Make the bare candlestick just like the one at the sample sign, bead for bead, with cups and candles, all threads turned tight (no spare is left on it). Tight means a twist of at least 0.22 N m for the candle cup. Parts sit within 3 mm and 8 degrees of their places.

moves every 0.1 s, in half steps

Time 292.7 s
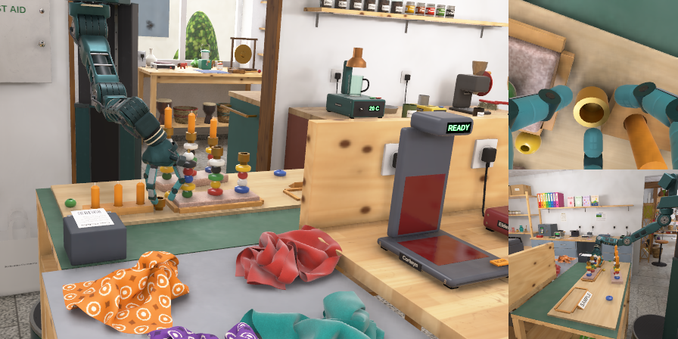C515 R443620608500600501403500475044t500470653i526515652m474515652e396562662

R500516500t500505500i496498500m504498500
R500508500t500505500
R500504500t500505500i496498500m501499500
Rt500505500i496498500m499501500
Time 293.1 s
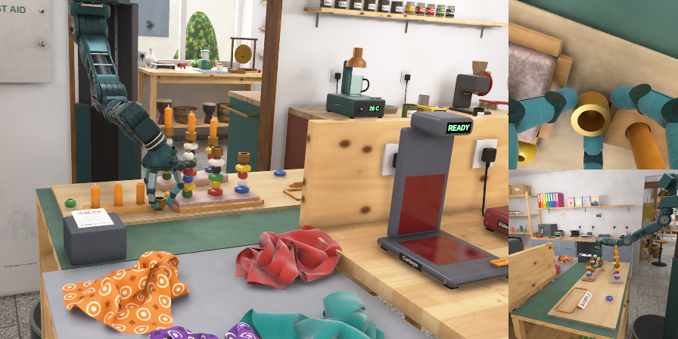C515 R444623608500600500403500475035t500476653i523513652m477513652e396562662

Rt500501500i496498500
Rt500499500i496498500
Ri496498500
Ri496498500
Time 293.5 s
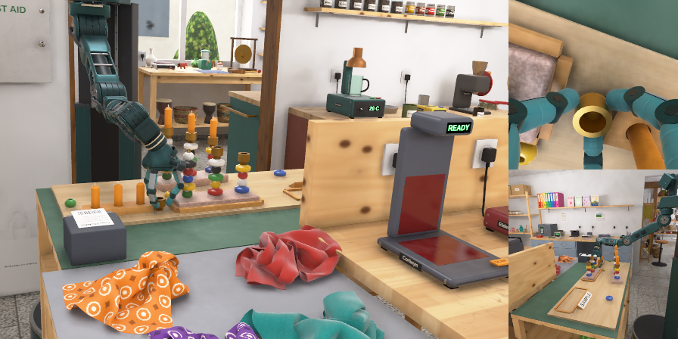C515 R444623608500600500403500475033t500476653i519511652m475514653e396562662

Ri496498500
Rt500505498i496498498m505497498
Rt500509496i491495495m511494496
Rt500508497m510494496
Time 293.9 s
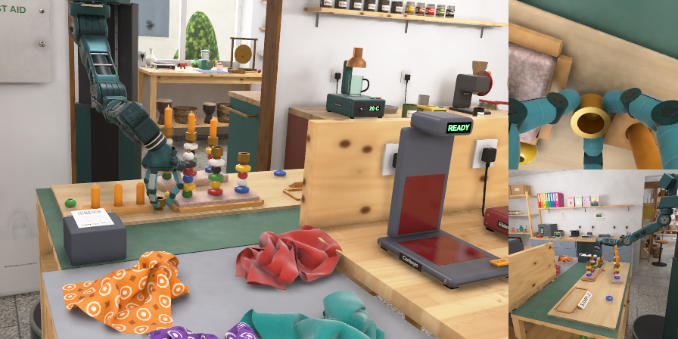C515 R444623608500600500403500475029t500478652i516509652m476514652e396562662

Rt500508497i491495495m511494496
Rt500508497i491495495m511493495
hold
R500498500
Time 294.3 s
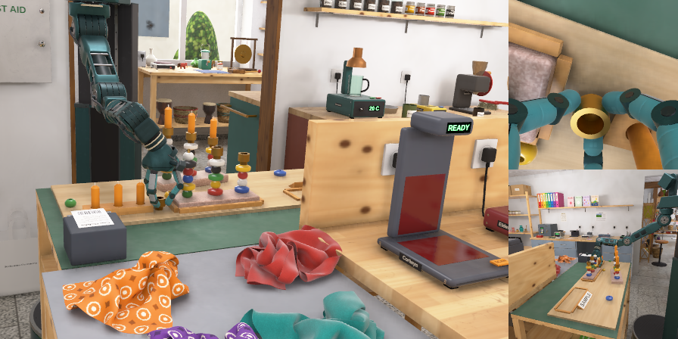C515 R444623608500600500403500475028t500478652i516509651m477513652e396562662

R500494500i491495496
R500478500
R500452500500502500500
R500426500500506500500
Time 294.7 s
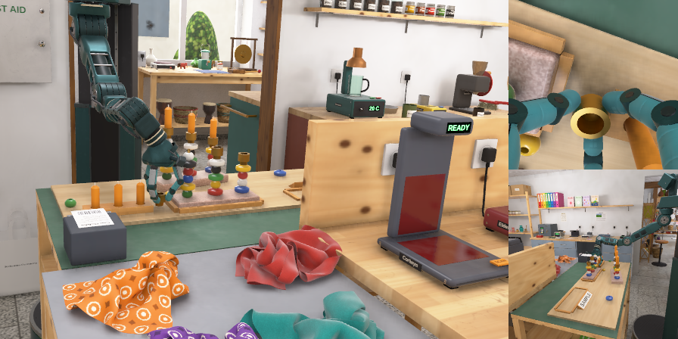C515 R444618608500600500403500475028t500478652i516509651m477513652e396562662

R500408500500508500500
R503400502502506501500t500510497i489494495m513493495
R508396506502506501500t500511496i488493494m515492494
R518402512502502501500t500512495i486492493m516491493
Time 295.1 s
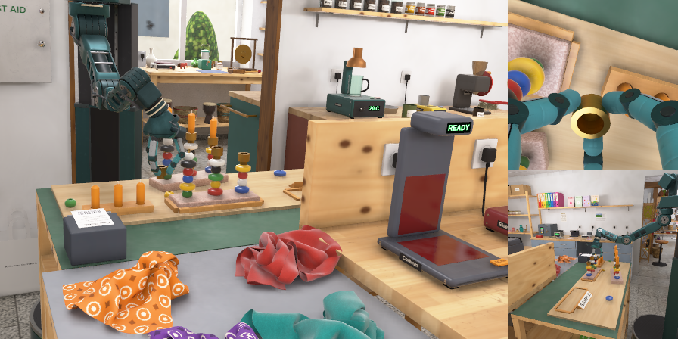C515 R444598608500600500402500480028t500478652i516509651m477513652e398559660

R535414523502496501500
R551426533502486501500
R556436539500476500500i487493493m517491493
R557444538500468500500
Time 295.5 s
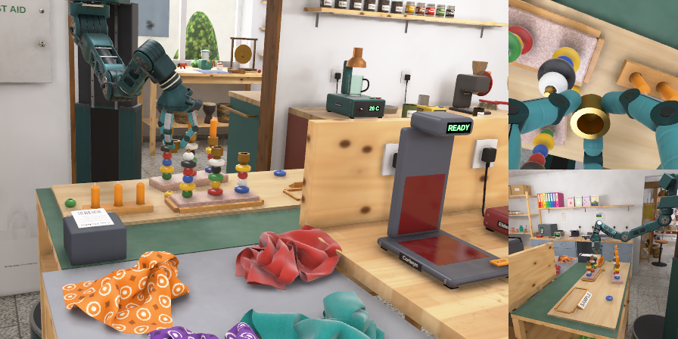C515 R453582614499600500404499471027t500479652i515509651m477513652e405551660

R552454528498466499500
R540472514500472497500
R521506506501482498500t500508496i492496496m512494495
R507522501500490500500i492496496m512494495
